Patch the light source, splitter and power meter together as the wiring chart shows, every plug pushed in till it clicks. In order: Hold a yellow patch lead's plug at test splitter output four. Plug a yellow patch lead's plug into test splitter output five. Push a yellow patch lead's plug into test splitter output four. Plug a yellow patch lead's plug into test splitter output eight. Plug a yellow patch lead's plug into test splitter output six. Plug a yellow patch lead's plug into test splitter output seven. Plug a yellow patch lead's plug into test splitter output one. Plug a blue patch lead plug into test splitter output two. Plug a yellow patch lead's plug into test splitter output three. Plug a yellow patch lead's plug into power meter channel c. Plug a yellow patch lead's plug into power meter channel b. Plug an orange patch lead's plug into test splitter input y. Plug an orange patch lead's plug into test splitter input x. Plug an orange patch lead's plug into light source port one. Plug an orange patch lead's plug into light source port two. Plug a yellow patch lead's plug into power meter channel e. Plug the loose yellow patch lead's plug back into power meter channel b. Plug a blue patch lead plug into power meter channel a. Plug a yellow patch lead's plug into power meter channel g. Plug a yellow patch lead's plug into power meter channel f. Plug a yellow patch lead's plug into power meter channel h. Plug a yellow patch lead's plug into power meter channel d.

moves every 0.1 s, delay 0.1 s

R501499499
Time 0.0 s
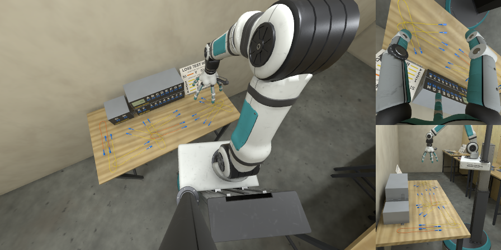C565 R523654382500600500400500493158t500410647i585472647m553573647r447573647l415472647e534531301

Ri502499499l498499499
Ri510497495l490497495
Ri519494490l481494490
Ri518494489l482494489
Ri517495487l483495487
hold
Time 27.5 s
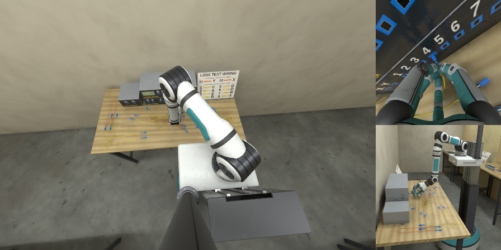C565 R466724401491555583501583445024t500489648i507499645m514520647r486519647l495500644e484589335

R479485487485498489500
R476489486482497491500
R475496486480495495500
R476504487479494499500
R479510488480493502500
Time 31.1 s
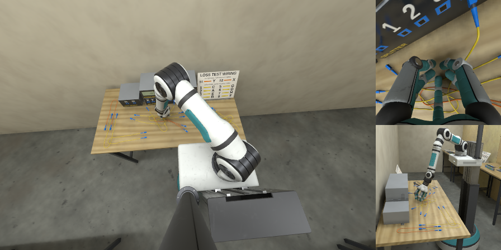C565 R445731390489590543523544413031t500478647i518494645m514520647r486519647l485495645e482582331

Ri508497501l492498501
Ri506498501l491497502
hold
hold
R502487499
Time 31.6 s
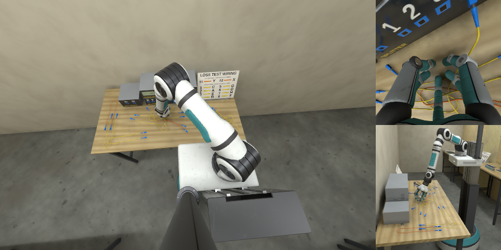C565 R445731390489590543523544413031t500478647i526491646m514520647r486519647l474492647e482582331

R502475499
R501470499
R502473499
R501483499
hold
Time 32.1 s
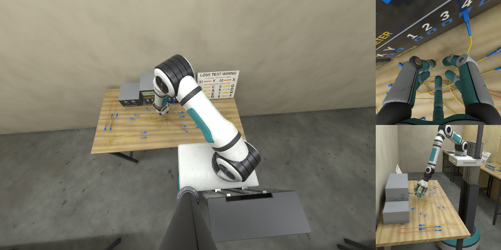C565 R445719390489590543523544413031t500478647i527491646m514520647r486519647l473491647e485573328

R501499499
hold
hold
hold
R507497493498505501500t500481496i566478497m498496486r502497486l433478496
R512495486497511502500t500485492i586472483l414472482
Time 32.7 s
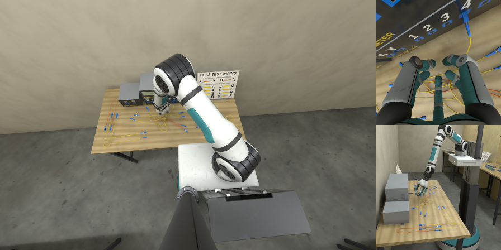C565 R445719389489590542522544413031t500477647i529490647m514519646r486519646l471490648e485572328

R515495483496519505500t500493488
R515496483495526507500t500504490
R515495483495528507500t500508493
R515495483495529506500t500508497
R515495483496529506500t500509499
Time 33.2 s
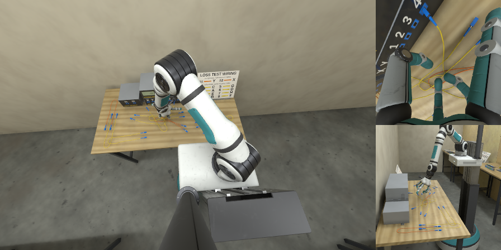C565 R453716381496592538480536409030t500471633i612463630m512516633r488516633l388464630e486567325

R515496483496529506500t500507500
R514496484496529506500t500501500
R515496484496529506500t500501498i499500500m498498498r501498498l501500502
R515496485496529505500t500502500i500500499m500501500r500500499l499500500
R516496487496529505500i501500499m500501500
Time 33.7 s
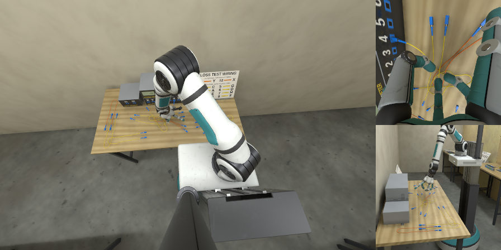C565 R460715372505595531430525433024t500478632i611464630m511515632r489516632l388463629e488563322

R517499491497529504500m501501501r500501501
R518501495497529504500
R517503501497529504500
R515505507498529505500
R512506510499529505500
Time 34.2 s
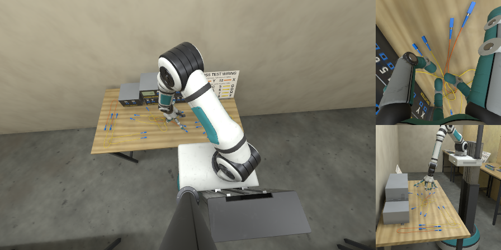C565 R469715370511597521403515479024t500480633i613463629m512516633r489517633l388464630e491561324

R510506512499529505500
R510506512499529505500
R510506513499529505500
R510506513499529505500
R510506513498529505500
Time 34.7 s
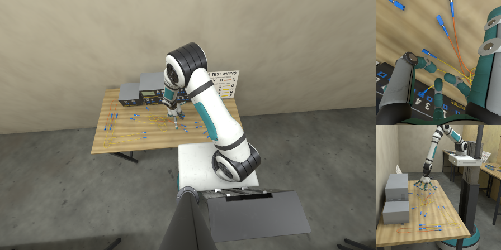C565 R474719377511599512406506534024t500480633i613463629m512516633r489517633l388464630e494566331

R509507512498529505500
R509506513498529505500
R510506512498529505500
R510506513498529505500
R510507513498529505500
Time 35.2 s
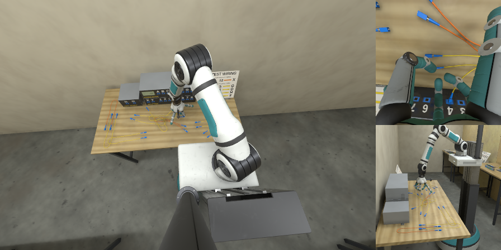C565 R478723383506600503438501579024t500480633i613463629m512516633r489517633l388464630e499571337

R510507513498527505500
R510506513499520504500
R510506513500512502500
R507504508500506501500
R503501502
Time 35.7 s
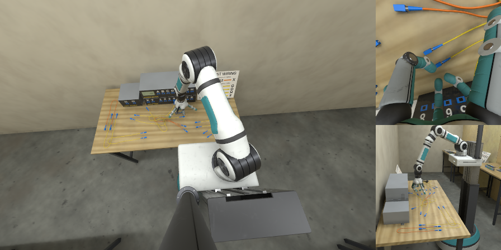C565 R483727391500600500472500596024t500480633i613463629m512516633r489517633l388464630e505576343

hold
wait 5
R500499499
hold
hold
hold
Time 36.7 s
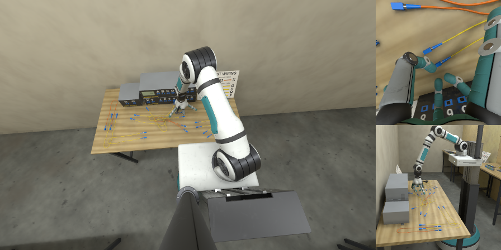C565 R483728391500600500472500596024t500480633i613463629m512516633r489517633l388464630e505577344

R502513500
R503526500500501500500
R502525499
R501514499
R501505499
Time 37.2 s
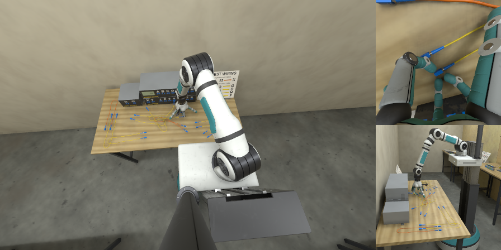C565 R483737391500600499473501596024t500480633i613463629m512516633r489517633l388464630e504584346

hold
hold
Rt500501501m499499500r501498500
Rt500504501m497496500r503496500
Rt500505501r503495500
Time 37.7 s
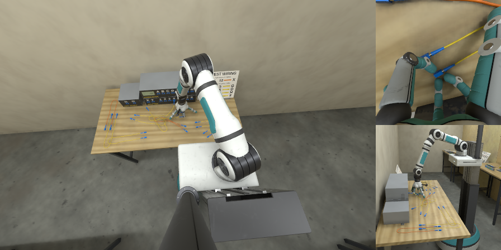C565 R483737391500600499473501596022t500481632i613463629m512516633r489516633l388464630e504585347

Rt500505500m497496500r503495500
Rt500505500m497496500r503495500
Rt500505500m497496499r503495499
Rt500499500m497496499r500499499
Rt500501499m499499499r501498499
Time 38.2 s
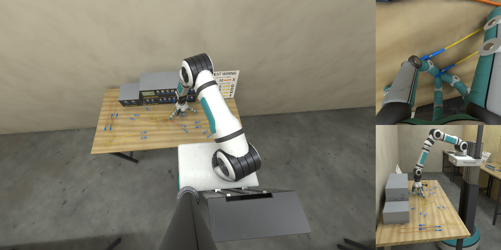C565 R483737391500600500473501596009t500488633i613463629m508510633r493510633l388464630e504585347

Rt500504497i497501503m498497497r503496497l501500501
Rt500506497i494502505m498496497l505501504
Ri494502505r503496497l508502507
Ri494502505
Ri494502505l506502505
